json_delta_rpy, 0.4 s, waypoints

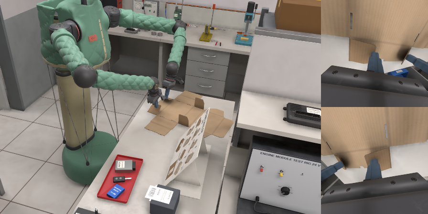R 663 -15 47, -1 30 -95, 2 -95 -30, 0. L 659 123 46, 1 -30 -96, 2 -96 30, 0. Base. Camera 1570 -1507 1180, -42 72 -55, 85 53 4

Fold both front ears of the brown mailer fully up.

{"right": {"position": {"x": 0.9, "y": 10.0, "z": -22.0}, "rotation": {"roll": 4.7, "pitch": 0.2, "yaw": 0.0}}, "left": {"position": {"x": -0.9, "y": -10.0, "z": -22.0}, "rotation": {"roll": -4.8, "pitch": -0.1, "yaw": 0.0}}, "base": {"forward": 0.1, "left": 0.1, "turn_left": 0.0}}
